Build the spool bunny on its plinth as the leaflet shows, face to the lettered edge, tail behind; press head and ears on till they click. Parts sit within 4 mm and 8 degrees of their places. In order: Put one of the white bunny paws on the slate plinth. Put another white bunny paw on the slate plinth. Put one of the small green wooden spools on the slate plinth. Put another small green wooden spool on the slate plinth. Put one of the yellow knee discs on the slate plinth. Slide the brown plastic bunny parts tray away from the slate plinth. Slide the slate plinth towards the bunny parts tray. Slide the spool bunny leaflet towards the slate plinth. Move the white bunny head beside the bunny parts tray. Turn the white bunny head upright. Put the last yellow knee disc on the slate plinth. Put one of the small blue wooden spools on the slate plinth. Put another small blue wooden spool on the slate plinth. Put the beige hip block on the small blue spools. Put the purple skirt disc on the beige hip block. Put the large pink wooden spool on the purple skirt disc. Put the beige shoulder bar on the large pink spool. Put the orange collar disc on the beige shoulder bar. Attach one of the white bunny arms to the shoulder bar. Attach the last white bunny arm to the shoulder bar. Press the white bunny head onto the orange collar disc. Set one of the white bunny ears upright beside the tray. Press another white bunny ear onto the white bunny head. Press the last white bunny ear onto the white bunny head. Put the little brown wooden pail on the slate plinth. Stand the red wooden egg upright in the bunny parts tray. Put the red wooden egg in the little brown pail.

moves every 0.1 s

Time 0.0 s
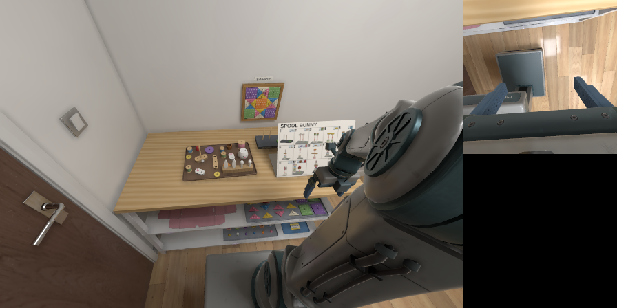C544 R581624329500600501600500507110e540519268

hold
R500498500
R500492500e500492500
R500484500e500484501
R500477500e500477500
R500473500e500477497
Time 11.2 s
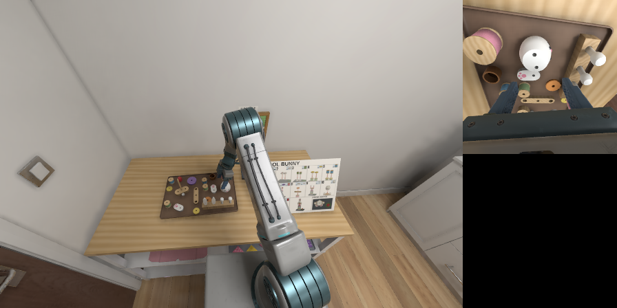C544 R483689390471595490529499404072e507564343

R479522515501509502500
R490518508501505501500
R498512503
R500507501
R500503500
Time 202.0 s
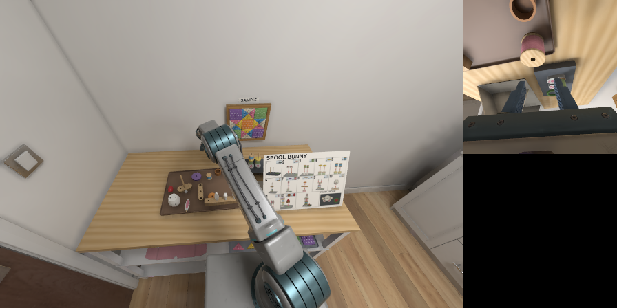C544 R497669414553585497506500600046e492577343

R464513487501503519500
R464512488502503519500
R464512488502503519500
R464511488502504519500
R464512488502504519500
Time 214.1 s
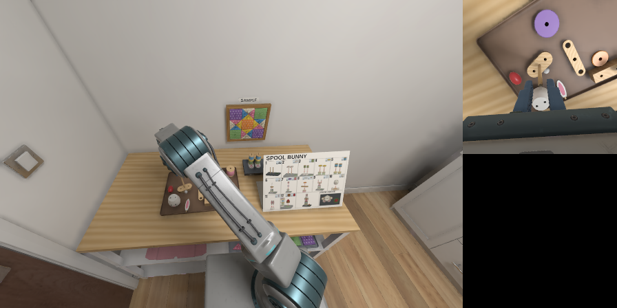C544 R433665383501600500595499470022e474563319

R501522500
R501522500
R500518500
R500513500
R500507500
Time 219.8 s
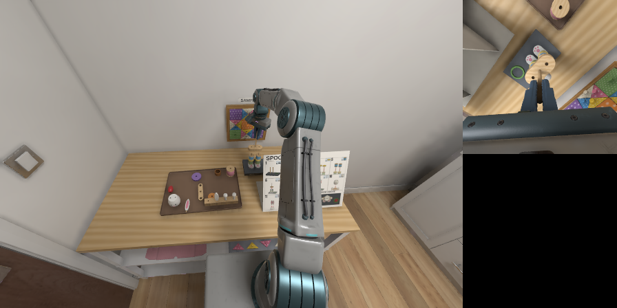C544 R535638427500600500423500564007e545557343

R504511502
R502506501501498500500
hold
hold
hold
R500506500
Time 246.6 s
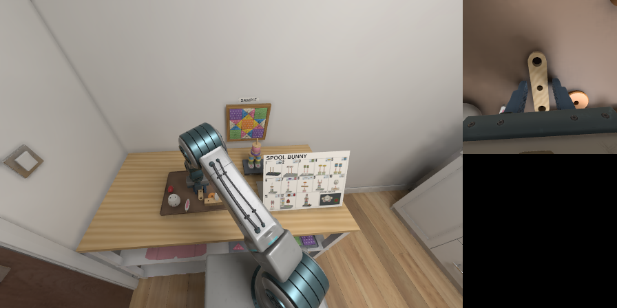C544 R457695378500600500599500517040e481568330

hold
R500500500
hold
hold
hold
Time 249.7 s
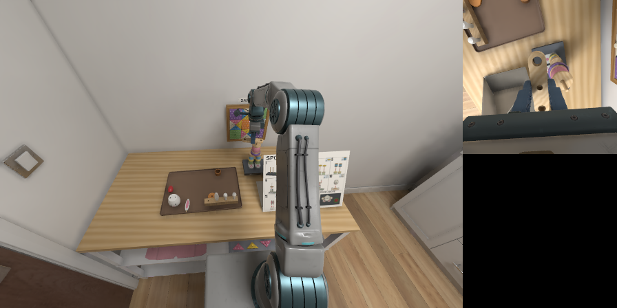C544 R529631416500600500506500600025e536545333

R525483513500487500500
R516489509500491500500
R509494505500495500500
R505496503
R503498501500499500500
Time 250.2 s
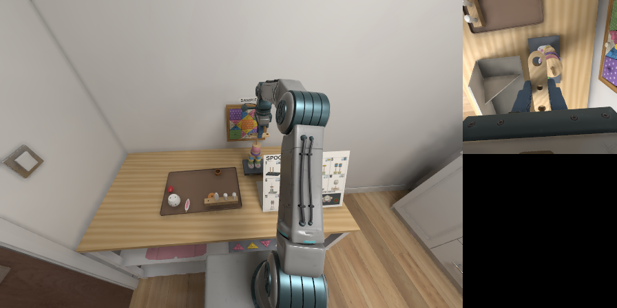C544 R536627419500600500494500600025e540547335

hold
hold
hold
R499503509
R499506517
R499513520
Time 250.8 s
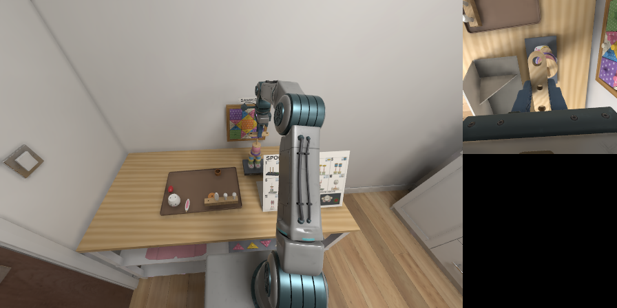C544 R536628424500600500494500600025e540550338

R500517516
R500519509
R500518504
R500514500
R501510499
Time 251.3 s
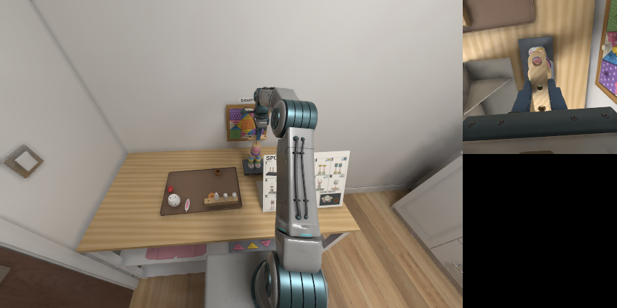C544 R536637427500600500494500600025e540556343

R501509500
R500512500
R500517500
R500522499
R500521500
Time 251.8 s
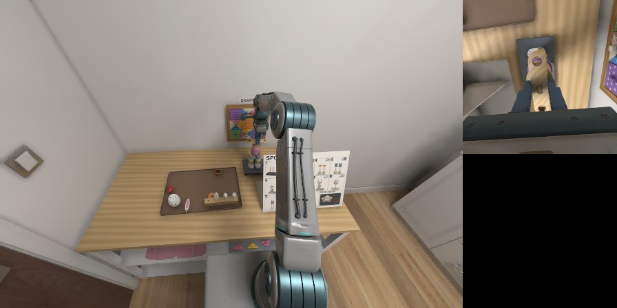C544 R536645427500600500494500600025e540558344

R500515500
R500507499
R500503499
hold
hold
R500500500500500500510
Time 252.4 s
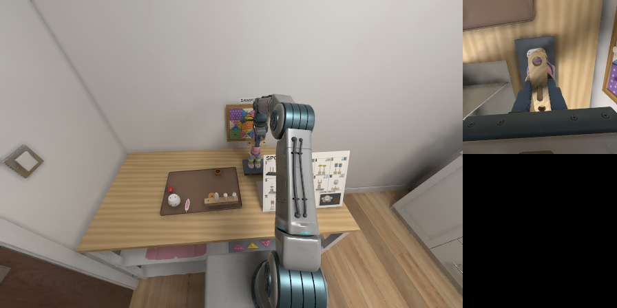C544 R536648427500600500494500600025e540560345

hold
hold
R500500500
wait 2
R500493500
R500485500
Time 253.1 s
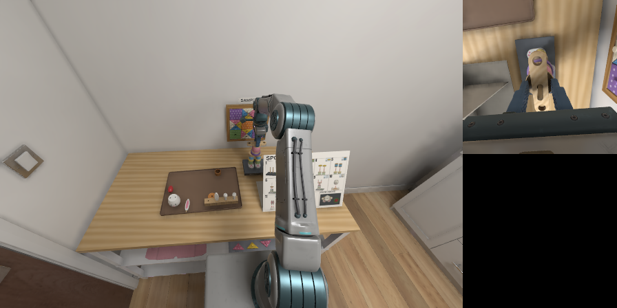C544 R536646427500600500494500600035e540559345

R499472499
R496465496500502500500
R488461490500508500500
R479466482500513500500
R473482476500517500500
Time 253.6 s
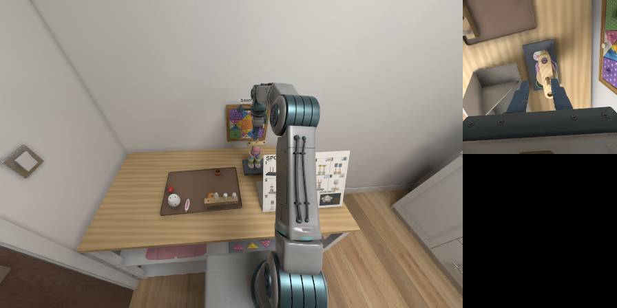C544 R531631423500600500503500600035e538551339

R470498473500518500523
R469513472499519500500
R469518473499519500500
R469522472500520500500
R469521472500519500500
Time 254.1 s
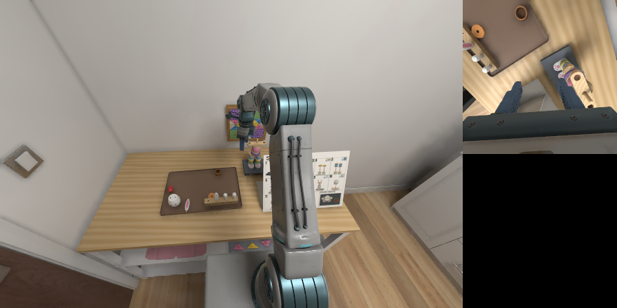C544 R515637408500600501539500592058e530543330

R469522472500519500500
R469522473500519500500
R469523472500519499500
R469522472500519499500
R469522472500519500500
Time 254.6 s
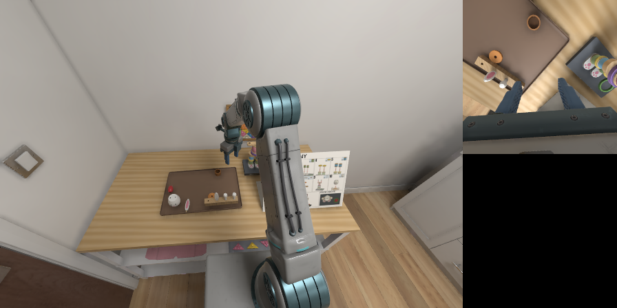C544 R499649394500600501567499574058e520540326

R470522473500520500500
R470522472500519500500
R469522472500519500500
R469522472500519500500
R470524473500519500500
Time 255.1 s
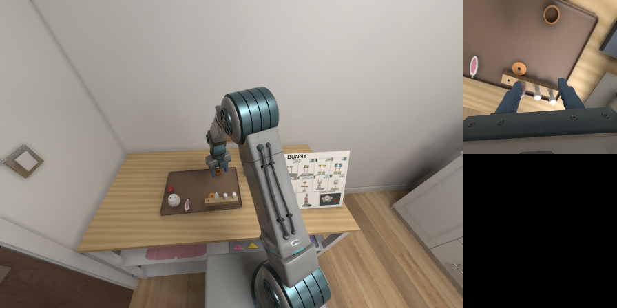C544 R484660381500600501588500548058e509541322

R471531474500518500500
R474539476500517500500
R480544481500513500500
R488543487500508500500
R495534494500504500500
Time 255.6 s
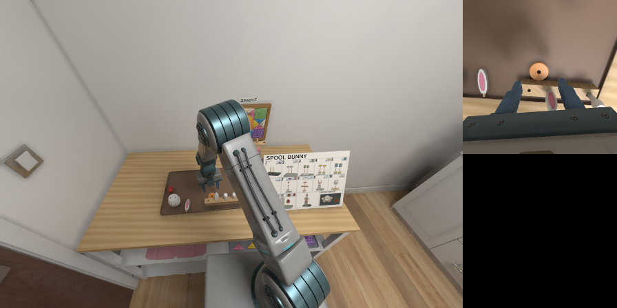C544 R474678371500600500596499528058e496549325

R498524498
R499514500
R500508500
hold
hold
hold
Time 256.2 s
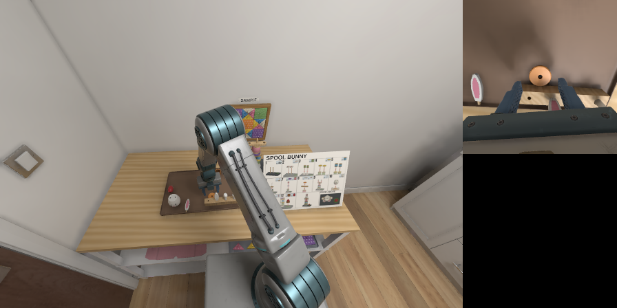C544 R473685371500600500596500526058e493554328

R501506499
R501513499
R501519499
R500520500
R500517500
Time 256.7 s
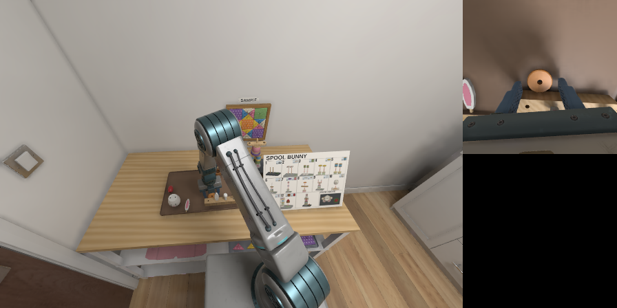C544 R473693371500600500596500526058e492558331

R500513500
hold
R500502500
hold
R500500500500500500460
R500500500500500500460
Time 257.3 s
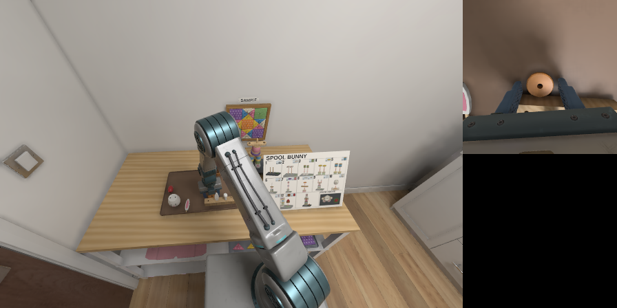C544 R473695371500600500596500526054e491561332

R500500500500500500460
R500500500500500500490
R501500500500500500490
R501500500500500500490
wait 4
R500494500
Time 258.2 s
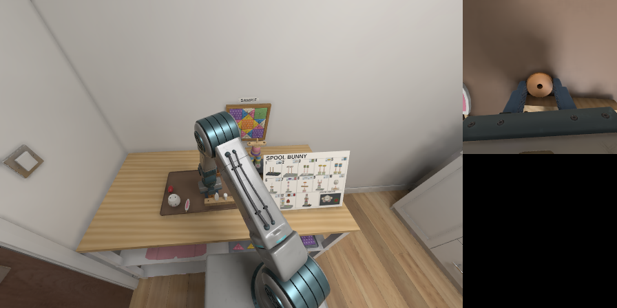C544 R473695371500600500596500526042e491561332

R500486500
R500475500e503483488
R501467501e505478484
R502457504e511473481
R507451507e516471480
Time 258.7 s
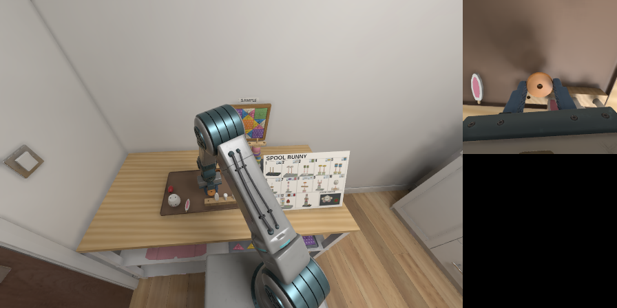C544 R474682371500600500596500527042e494552326

R513449513e520473482
R518452518e522478487
R524458525e522485494
R529464530e521490500
R533471534
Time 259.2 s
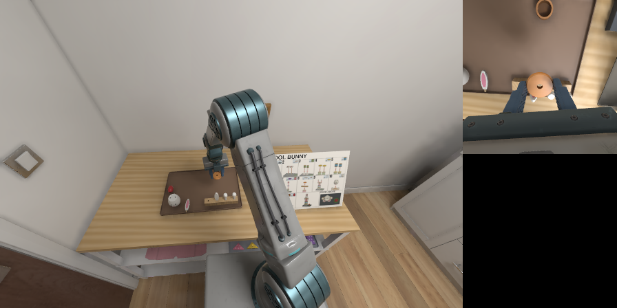C544 R483659381500600500596500526042e505542321

R535475536
R536478536
R536478537
R536479537
R536479537
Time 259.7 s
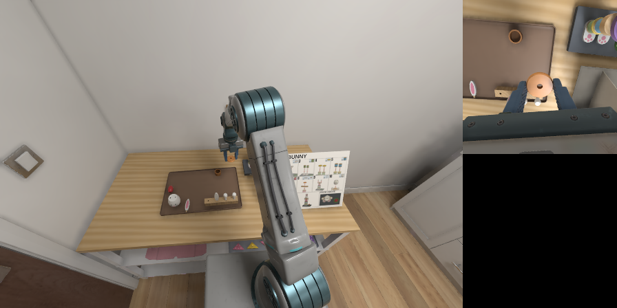C544 R501647399500600500596500526042e514543327

R536479536
R536478536500500501500
R536478537
R536479537500500500500
R534480534
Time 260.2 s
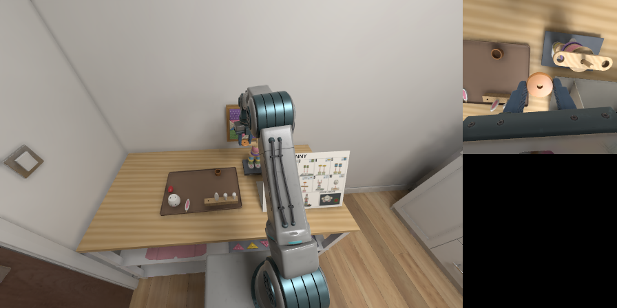C544 R517637416500600500596500526042e523549336

R530482530
R523487523
R516492516
R509495509
R504496505
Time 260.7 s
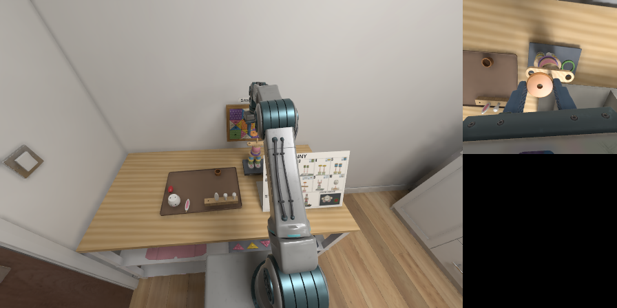C544 R530630428500600500596500527042e528556342

R502498502
hold
hold
hold
R508503497
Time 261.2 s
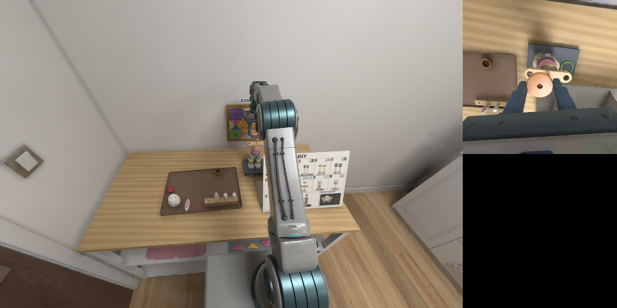C544 R530630429500600500596500527042e528556343

R515506494
R516512494
R510515496
R504516498
R501513500
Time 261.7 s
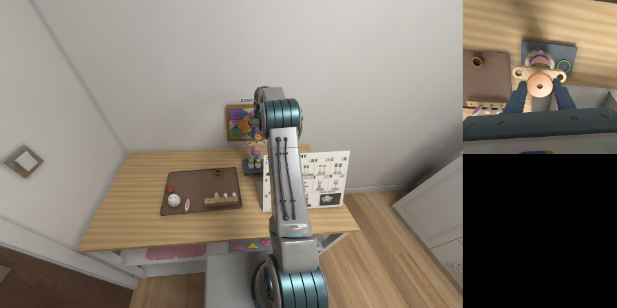C544 R536636427500600500596500527042e531556342

R500510500
R500509500
R500512499
R500515499
R500516500
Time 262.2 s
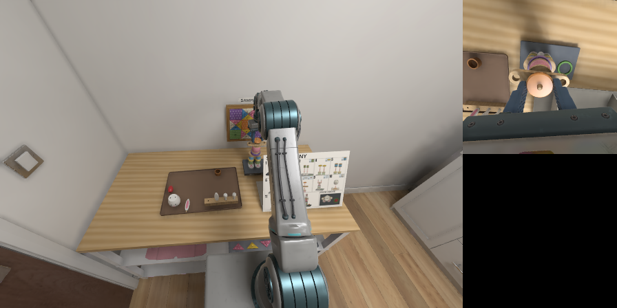C544 R536642427500600500596500527042e531557343

R500513500
R500507500
hold
R500500500
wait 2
R500500500500500500511
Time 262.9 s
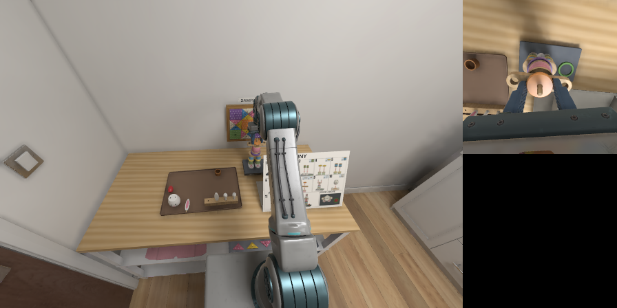C544 R536645427500600500596500527042e531558344

hold
hold
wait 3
R500495500
R500488499
R499476498
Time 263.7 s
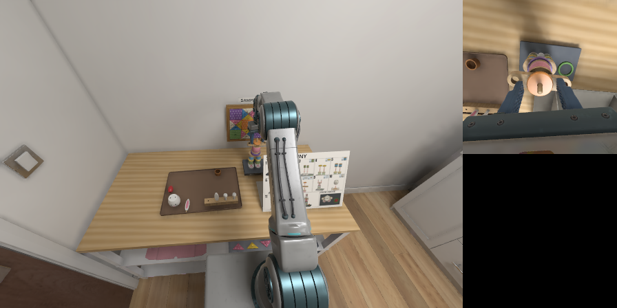C544 R536643427500600500596500527053e531558344

R497469494
R490472481498499500500
R482482467497498499482
R477501457496498499500
R476518455496498499500
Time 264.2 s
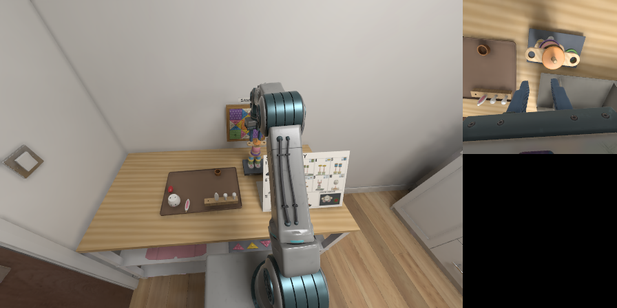C544 R530633415501600497596500528035e528547334

R477529455496498499500e484485482
R477530455496498499500
R476529455497498499500
R477530455496498499500
R477530456496498499500
